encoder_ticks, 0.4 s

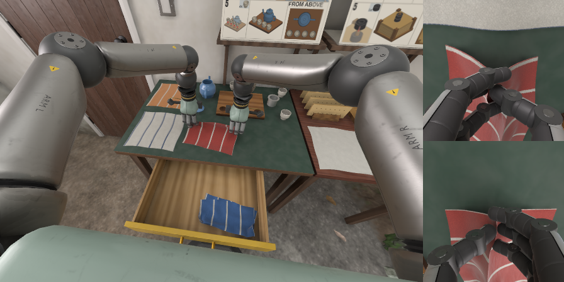R joints 103 2 -121 64 -67 25 -24, 632 -41 844, 0 0 -100, -100 5 0, 0, tips 0 -6 142, 23 3 143, 0 12 147, -23 4 144. L joints 104 18 -120 69 -70 21 -43, 645 170 850, 0 0 -100, 100 -8 0, 0, tips 0 5 139, 23 10 141, 0 -13 145, -23 8 142. Torso joints 654. Base. Camera 131 11 1374, 62 8 -78, 13 -99 0
3225,2074,666,2773,1281,2334,1769,0,0,-6,142,23,3,143,0,12,147,-23,4,144,3229,2256,685,2837,1248,2283,1556,0,0,5,139,23,10,141,0,-13,145,-23,8,142,654,0,0,2048

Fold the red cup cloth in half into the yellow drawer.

3226,2074,666,2771,1279,2336,1768,0,0,2,138,23,3,143,0,2,144,-23,3,143,3230,2256,686,2837,1247,2284,1557,0,0,1,137,23,10,141,0,-9,143,-23,10,141,654,0,0,2048
